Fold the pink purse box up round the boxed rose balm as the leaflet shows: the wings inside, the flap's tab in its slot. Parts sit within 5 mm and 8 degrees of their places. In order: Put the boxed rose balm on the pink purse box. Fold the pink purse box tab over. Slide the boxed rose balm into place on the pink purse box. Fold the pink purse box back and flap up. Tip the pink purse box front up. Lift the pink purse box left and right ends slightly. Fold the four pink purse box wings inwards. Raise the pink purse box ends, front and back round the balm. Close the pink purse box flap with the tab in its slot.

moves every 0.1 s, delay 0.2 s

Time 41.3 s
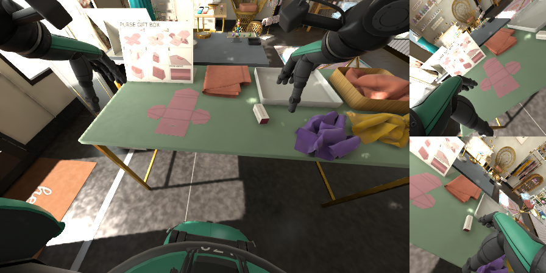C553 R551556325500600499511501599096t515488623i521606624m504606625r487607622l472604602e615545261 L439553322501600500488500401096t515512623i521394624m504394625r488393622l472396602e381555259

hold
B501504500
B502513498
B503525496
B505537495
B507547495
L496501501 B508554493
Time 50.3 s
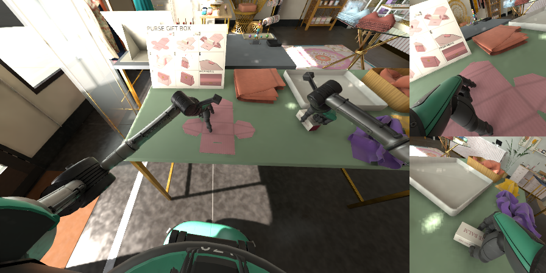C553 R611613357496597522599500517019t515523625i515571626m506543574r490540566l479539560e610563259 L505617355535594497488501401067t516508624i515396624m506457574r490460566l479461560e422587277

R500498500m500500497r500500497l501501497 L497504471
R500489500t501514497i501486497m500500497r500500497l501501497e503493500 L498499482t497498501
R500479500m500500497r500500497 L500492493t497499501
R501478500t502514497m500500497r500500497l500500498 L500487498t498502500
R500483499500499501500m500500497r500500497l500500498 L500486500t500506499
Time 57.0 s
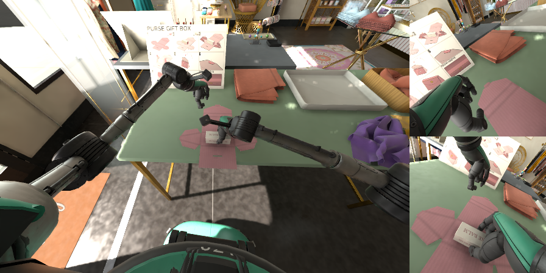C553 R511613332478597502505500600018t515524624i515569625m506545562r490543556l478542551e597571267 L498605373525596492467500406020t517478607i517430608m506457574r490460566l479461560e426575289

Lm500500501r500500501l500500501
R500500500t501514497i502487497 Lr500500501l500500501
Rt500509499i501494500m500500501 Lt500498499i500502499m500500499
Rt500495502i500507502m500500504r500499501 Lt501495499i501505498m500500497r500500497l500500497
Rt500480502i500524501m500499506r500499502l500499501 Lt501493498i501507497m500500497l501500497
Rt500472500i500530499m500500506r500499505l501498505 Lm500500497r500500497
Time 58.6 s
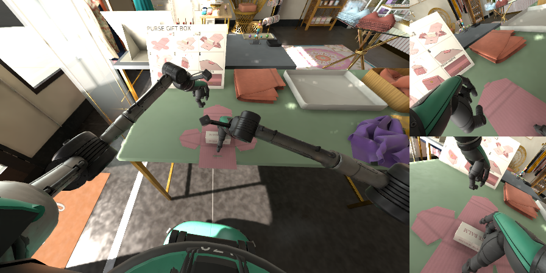C553 R511613332478597501505500600070t516488623i515604624m506544574r490541565l479539559e597571267 L498605373525596492467500406014t517474607i517432607m506457571r490459563l479461555e426575289

Ll500500502
hold
Ll501500502
hold
Ll500500501
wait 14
R513486505500497507500 L506505505500497503500
R526475511500493513500e531482483 L513510509500494506500
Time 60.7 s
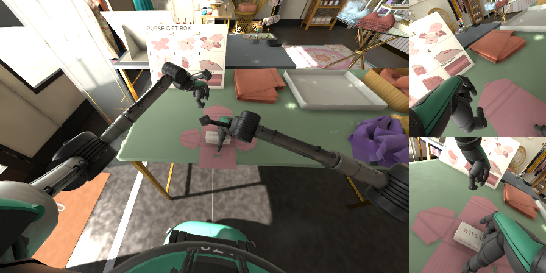C553 R511613332478597501505500600071t516488623i515604624m506544574r490541566l479539560e597571267 L498605373525596492467500406018t517476606i517431607m506456574r490460566l479461559e426575289

R535479520500493516500e532480480 L517511511500493508500
R537490529500495517500 L517511512500492508500
R532496536500497517500 L516512512500492508500
R524500538500498516500 L515513511500492508500
R514505537500499514500 L515511512500492507500
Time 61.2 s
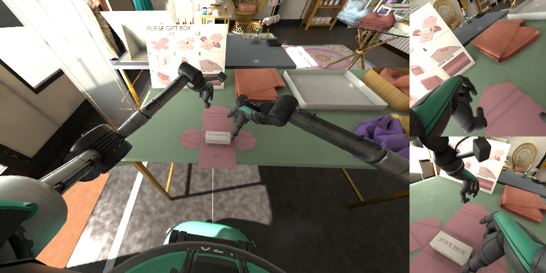C553 R522605340458591498497501600071t516488623i515604624m506544574r490541566l479539560e608565260 L503610378516598493476497403018t517476606i517431607m506456574r490460566l479461559e436573293

R505512535500499512500 L516511512500493507500
R497520532500499512500 L516511512500493508500
R493524528499500511500 L515511511501493507500
R494517517500500507500 L509506506501495504500
hold
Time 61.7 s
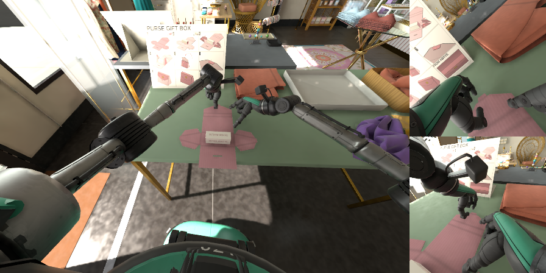C553 R527609359436577495493501600071t516488623i515604624m506544574r490541566l479539560e603568264 L511617385503600492490493401018t517476606i517431608m506456574r490460566l479461559e454566297

hold
R499500499 L499500499
hold
hold
hold
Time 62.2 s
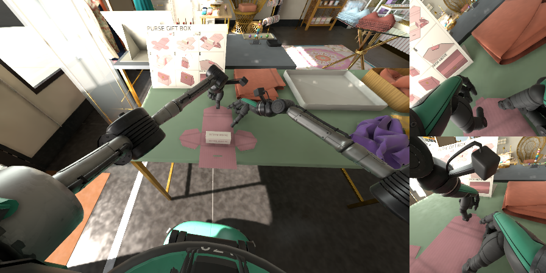C553 R526613363432573495493500600071t516488623i515604624m506544574r490541566l479539560e599571266 L514618386500600493495493400018t517476606i517431608m506456574r490460566l479461559e460563298

R499500500 L499500500
hold
R500500500
hold
hold
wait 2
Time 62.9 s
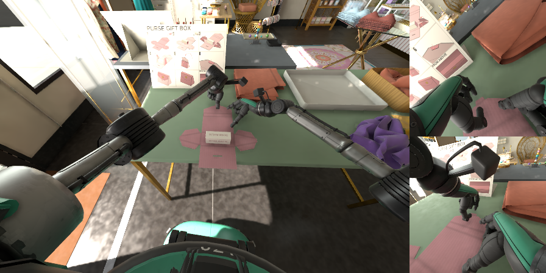C553 R526614363432573495493500600071t516488623i515604624m506544574r490541566l479539560e598571266 L513619386500600493495493400018t517476606i517431608m506456574r490460566l479461559e460563298

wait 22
R499504500499500500500 L501504499500501501500
R499508500 L502508498
R499509500 L501508498499500500500
R500507500500501499500 L501505498
R500507500 L500502496499500500500
R500509500t499500500i499502499 L500502494
L499502495
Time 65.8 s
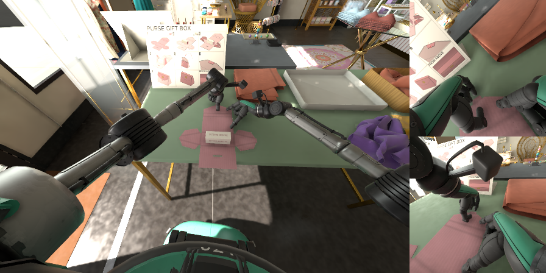C553 R525616364432573495494501600071t516488623i516604624m506544574r490541566l479539560e597572266 L514622386499600492494492400018t517476606i517431607m506456574r490460566l479461559e461564297

Rt497501500i498503498 L499502496
Rt496502500i497504498 L499502495
Rt495502501i496505498 L499503495i500503500
Ri496506497 L499503497i500505500
Rt494503500i495506497 Li500507499
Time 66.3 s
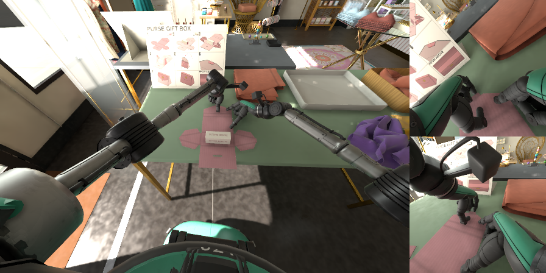C553 R525617364432573496494500600072t518486622i517602625m506544574r490541566l479539560e597572267 L514621383499600492494492400020t517476606i517427608m506456574r490460566l479461559e458566297

R500508499t494503500 Li501508499
Ri495506497 Li501508499
Rt494501500i495506497 Li501509498
Li501510498
L500502498
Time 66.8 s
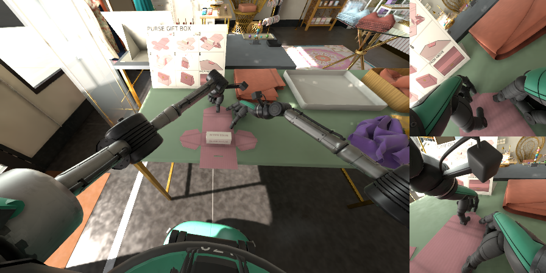C553 R525617364432573496494500600072t516487622i516604624m506544574r490541566l479539560e597572267 L514621383499600493494493400020t517476606i517426609m506456574r490460566l479461559e458567297

Rt494503501i495503498 L500501498i501510498
Rt494505501 L500500498
Ri495502498 L500499498i501510497
Rt494507502i495501499 L501499498499500500500
Rt493508502i495500499 L501499498498500500500
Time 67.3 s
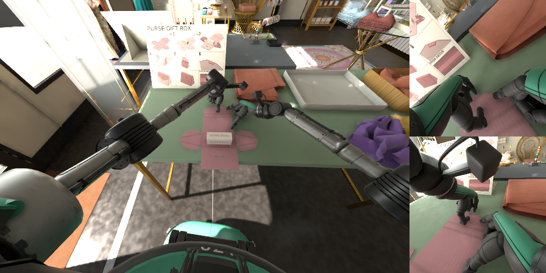C553 R525616364432573495494501600076t515485622i515608623m506544574r490541566l479539560e597572267 L514621383499600492494492400019t517476606i517429609m506456574r490460566l479461559e458567297

Rt493509502 L501498497497500500500i502509496
Rt495510502i496500499 L501498497496500500500
Rt495511503i496500499 L501499497i502509496
Rt494512503 L502500497i501507497
Rt494513503i496499499 L500499499i499497501
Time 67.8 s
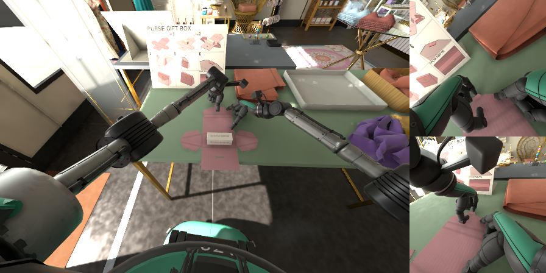C553 R525616364432573495493501600077t515483621i515607623m506544574r490541566l479539560e597572267 L513619382499599489495489401017t517476606i517432607m506456574r490460566l479461559e458565298

L500498499501500500500i499493503
Rt495513504 L500499498503500500500i499493503
Rt495514504i497499500 L499501498503500500500
Ri497498500 L499502497
L500503496
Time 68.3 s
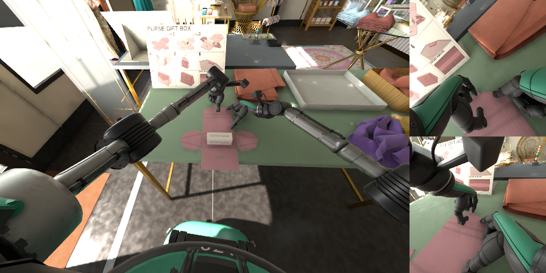C553 R525616364432573495493501600075t515485622i515607623m506544574r490541566l479539560e597572267 L514619381499599489495489401017t517476606i518433607m506456574r490460566l479461559e457567297

Rt494512503 L500503497498501500500
Ri497498500 L500503498497501500500
L500503499496500500500
L500503500
Rt493511502i497499499 L500502501498500501500
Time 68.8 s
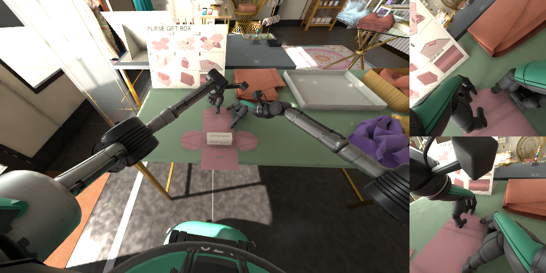C553 R525616364432573495494501600072t516488623i515606623m506544574r490541566l479539560e597572267 L513620379499599489494489401018t517476606i517431608m506456574r490460566l479461559e455569296

hold
Ri497500499 L501498502502500500500
Ri497501499 L501496503505500499500e492500501
L500494505506500499500e491501501
R500508499 L498495507507498500500
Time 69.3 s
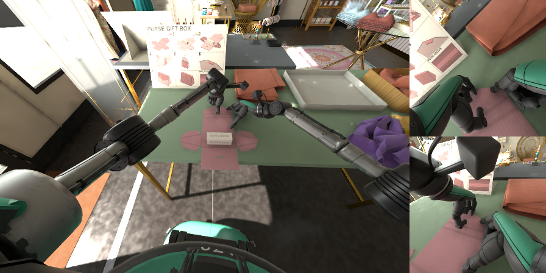C553 R525616364432573495494501600072t516488623i515606623m506544574r490541566l479539560e597572267 L513620378499599487494486401018t517476606i517431608m506456574r490460566l479461559e456568297

R500500499t493511502i498502498 L495499508506492500500
R500493497 L490501510504485500500
R501494484501502500500t494508501e516494488 L482503506500482500500
R501498472501503500500t497502500i501502499 L477503500498483500500
R500500476t503493499i502502500 L483502497499489500500
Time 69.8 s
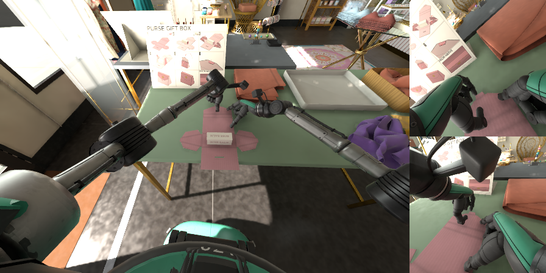C553 R525615363432573494494502600063t511495625i513604624m506544574r490541566l479539560e598571266 L511618382500600498505498400018t517476606i517431608m506456574r490460566l479461559e454569296

R498501490500501500500t504490498
Rt505491498
hold
R501500503500499501500 L502500501499501500500
R501500515500496501500 L511500505499506500500
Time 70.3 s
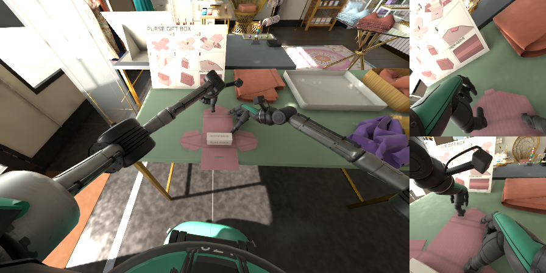C553 R525615355432574497497501600070t513490623i515606624m506544574r490541566l479539560e604570261 L505619382501600496522496402018t517476606i517431608m506456574r490460566l479461559e452569296

R501502526501493500500 L520501509499512500500
R500505521501495500500 L521503508498516499500
R500509508500498500500 L516505504497516499500
R500508500 L509503500498511500500
R500509498t499502501 L503503497499504500500
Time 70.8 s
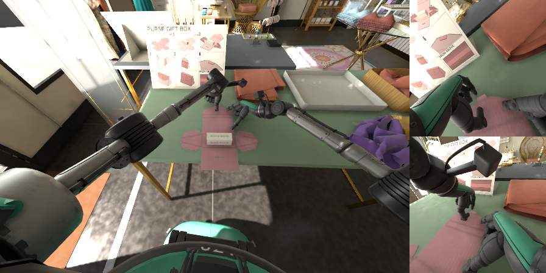C553 R525616363432573493490501600072t515488623i515606623m506544574r490541566l479539560e598571266 L511620385500600494507494400018t517476606i517431608m506456574r490460566l479461559e459565297

Ri499499500 L499503497
Rt496503500 L499502496
L499500497499500500500
Rt495503501i497498501 L500499497
Rt494501500 L500498497
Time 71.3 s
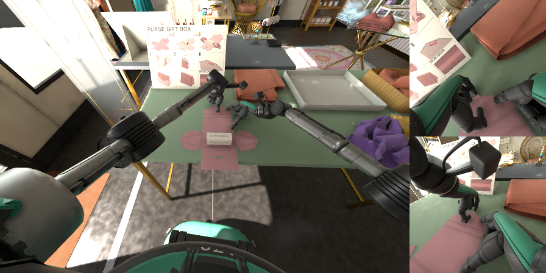C553 R526617364432573493490500599074t518486623i517607623m506544574r490541566l479539560e597572267 L514621384500600492497492400018t517476606i517431608m506456574r490460566l479461559e459566297

Ri496498500 L500498497499500500500
Rt493503501 L500498497498500500500
Rt493504501 L500498497
Rt493505501 L500500496i500503499
Ri496500500 L500501495
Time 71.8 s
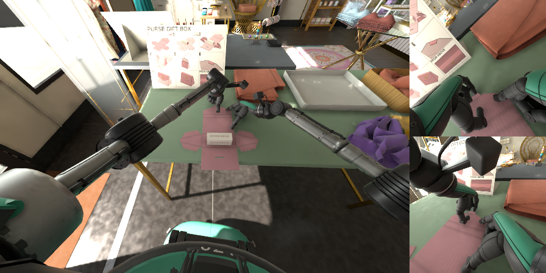C553 R526617364431573493490500600073t517486622i516605624m506544574r490541566l479539560e597572267 L513620382500599490497490401019t517476606i517429608m506456574r490460566l479461559e458566297

Rt493506501 L499502494
Rt492506501 L499502495
L500502496499500500500i500502500
Rt494506500 L501502497498500500500
Rt493505500 L500503498497500500500
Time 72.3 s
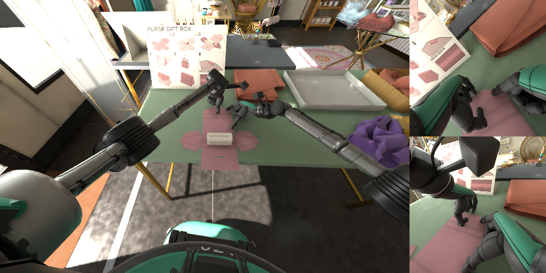C553 R525617364431572493490500599073t516487622i515607623m506544574r490541566l479539560e597572267 L513620379500599490497490401018t517476606i517430607m506456574r490460566l479461559e456568297

Rt494505500 L500503499497500500500
Ri497497501
hold
Rt493505501 L500499504502500500500i500499501
Rt495505501i497497501 L501496507504500500500
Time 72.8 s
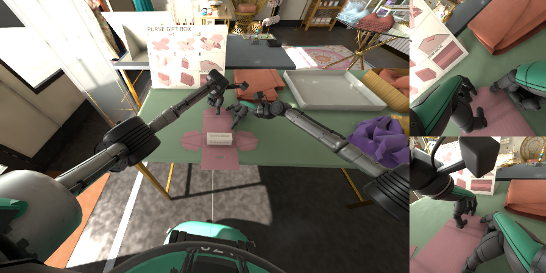C553 R525617364431573493490500599073t516487622i515607623m506544574r490541566l479539560e597572267 L513621378500599486497486401017t517476606i517432607m506456574r490460566l479461559e456568297

Rt497506501 L500494507506500500500
R501507498t501505501 L500495507507499500500
R501500499t496506501i497496501 L494498508506492500500
R501492497 L489501509504485500500
R501493483499502500500 L481503505501482500500
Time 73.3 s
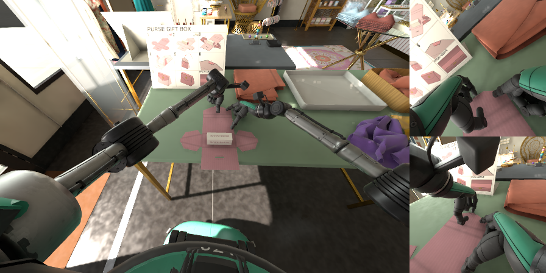C553 R525617364432573493490500599073t517487621i515607623m506544574r490541566l479539560e597572267 L513619380500600494498494400018t517476606i517431608m506456574r490460566l479461559e455569296

R501497471500504500500t501498501i500499500 L477504499498483500500
R501500476t501496501i502502500 L484502497498489500500
R500500490t501496500i502503499
hold
Rt501499500i501501500
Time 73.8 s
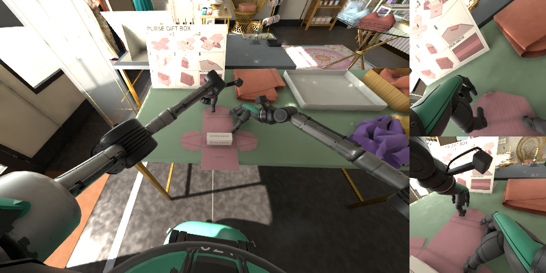C553 R526615356432573495493500600067t514491623i513602624m506544574r490541566l479539560e604570261 L505620382501600496524495403018t517476606i517431608m506456574r490460566l479461559e453570295

hold
L500500499
hold
R499503500 L500503497499500500500
R499505499499500500500e500499502 L500505496498499500500e498500501
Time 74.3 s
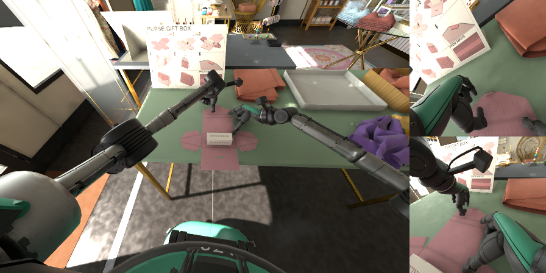C553 R526615355432573495493501600072t515488623i515606624m506544574r490541566l479539560e604570260 L505620382501600495525495403018t517476606i517431608m506456574r490460566l479461559e454570296

R499507499e500499501 L501506496498499499500e499499501
R500506500 L501504497498500499500
R500507499 L502503496
R500508499 L503503495i500499500
R499508499t497501500 L503503495
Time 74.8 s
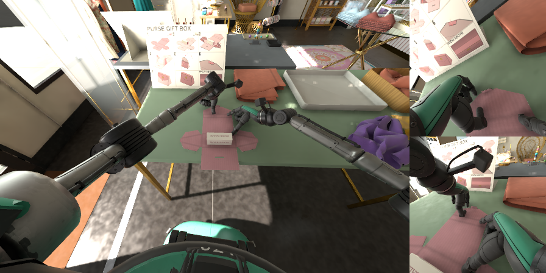C553 R526617355432573495493501600072t516487623i516605624m506544574r490541566l479539560e604570261 L505622380502600493525492404018t517476606i517431608m506456574r490460566l479461559e453570296

Ri497501499 L502503495
Rt496501500 L503503496i500502500
Rt495502500 L503503496i500504500
Ri496502499 Li501505500
Rt494503501 Li501507499
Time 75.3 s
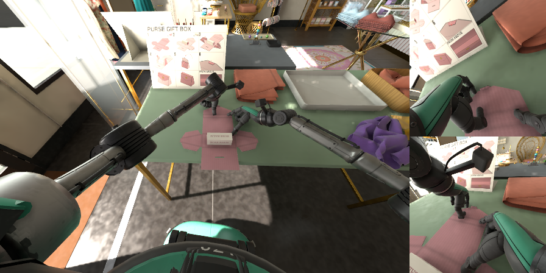C553 R526617355431573495493500600072t518487623i517604624m506544574r490541566l479539560e604571261 L506622379502600493525493404020t517476606i516426608m506456574r490460566l479461559e453571295

Li501508499
Ri496502499 Li501509498
Rt494503500 Li502510498
Li502511498
Rt494504500 Li502511498
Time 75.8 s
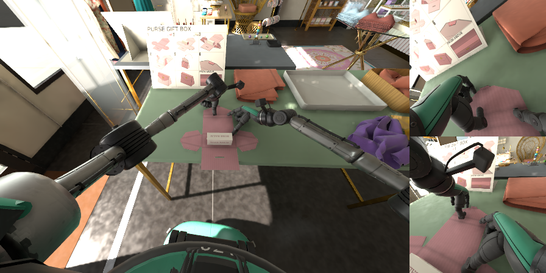C553 R526617355431573495493500600073t517487623i516605624m506544574r490541566l479539560e604570261 L506621378502600493525493404020t517476606i516426608m506456574r490460566l479461559e453571295

Li502512498
Rt494505501 L502502498497500500500i502512497
Ri496502498 L502500498494501499500i502513497
Rt493506501 L503498498493501498500
Rt493507502i496503498 L503497498493501498500i502513496
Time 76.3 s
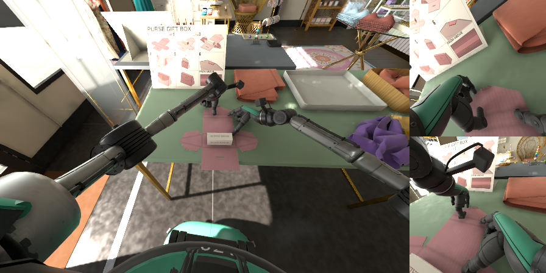C553 R526617355431573495493501600073t516486622i516605624m506544574r490541566l479539560e604570261 L506621379502600492526492404019t517476606i517427609m506456574r490460566l479461559e454570296

Rt493508502i496504498 L503496498493501498500
Rt494509502i496505497 L504495498494500499500i502512495
Rt495510502 L504494497495500499500
Ri496506497 L504493496496501499500i502512494
Rt495511503 L504491494
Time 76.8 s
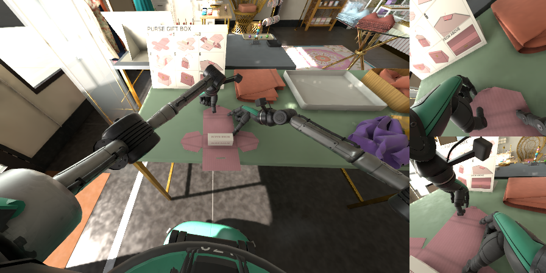C553 R526616355431573495493501600074t514485622i515604624m506544574r490541566l479539560e604570261 L506619378505598481526480405018t517476606i517430609m506456574r490460566l479461559e457566297

Rt495512503 L504490492500501500500i502511495
Rt496512503i497506497 L504490491504501501500
Rt496512503 L503491490507501502500i501505499
Ri497506497 L500492489508500502500i500501500
L500493488507500502500i499498501
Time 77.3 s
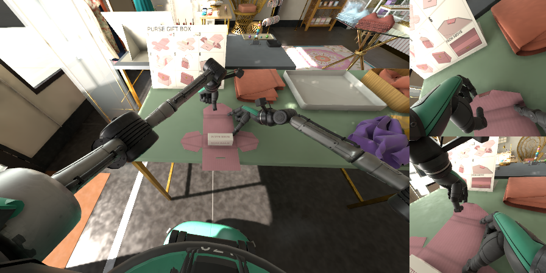C553 R526616355431573494493501600073t515486622i515605624m506544574r490541566l479539560e604570261 L507614376505598480525480405014t517476606i518439604m506456574r490460566l479461559e454567298

Rt495512503 L500494487507500502500i499497501
L500496488506500502500i499497501
L499499492503500501500i499499500
Ri495505497 Li499500500
L499501500i500501499
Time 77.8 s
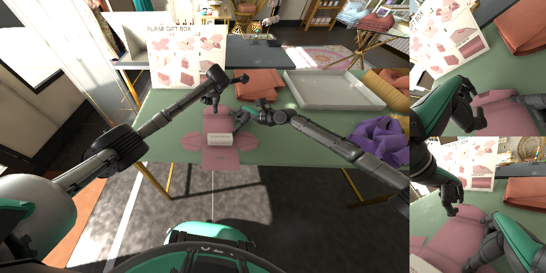C553 R526617355431573494492501600072t516487623i516606624m506544574r490541566l479539560e604570261 L507610370502600494525494403017t517476606i517433607m506456574r490460566l479461559e447573295

hold
Rt497510503i497503499 L500501502
Rt499512502i499501500 L500503507497500500500
Rt499514502i499500500 L500505513495500499500
Rt499515501 L501506515494500498500
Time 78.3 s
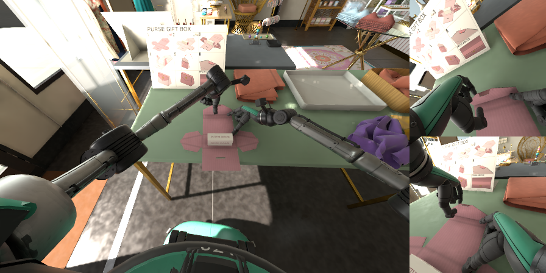C553 R526617355431573494492501600072t516488623i516605624m506544574r490541566l479539560e604570261 L506610369501600495525495403018t517476606i517430608m506456574r490460566l479461559e446574294

R499506500 L501506515494500498500
R499498500 L501508515494500498500i500501500
R499490500499499499500 L500508514494500498500
R503485500501494496500t497505501i499487503m500500499r500500499l500500499 L500505508
R507485500502488492500t501516504i500473506m500500497r500500497l500500497 Li500499501
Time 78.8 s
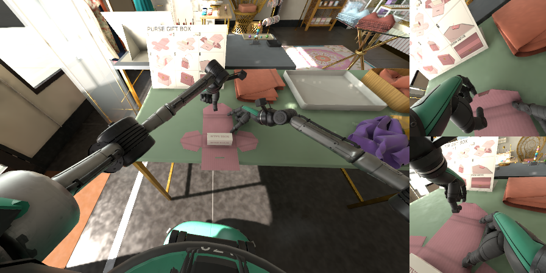C553 R526616355432573494493501600063t518497625i516607623m506544574r490541566l479539560e604570261 L507613375504599485525484404017t517476606i517432607m506456574r490460566l479461559e453568297

R509488498503485491500t502530503i501462505l501500497
R509490497504484492500t503535502i501468504m500500497r500500497
R509492495504484492500t503538500i501467503m500500497r500500497l501501498
R509493494504484492500m500500497l500500498
R509493492504484492500t500535500m500500497r500500497l500500498
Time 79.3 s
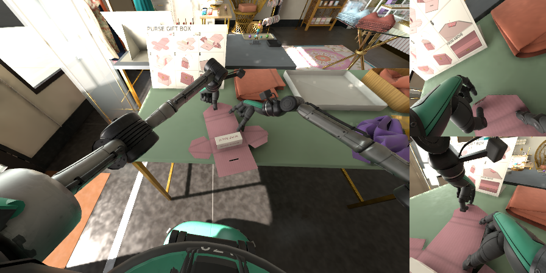C553 R530610354443581485473499596064t517494625i515602625m506544571r490541563l479539557e605566263 L507614377505598482525481405018t517476606i517431608m506456574r490460566l479461559e455566297

R509494491505484492500t498514496i501484498m500500497l500500498
R508495490505484492500t498508496i501489496m500500497r500501497l500501498
R506496491503487494500t497474497i498526498m500500507r500500507l500499506
R503498496501493497500t499477492i498525496
Rt500487484i499513488m500500507
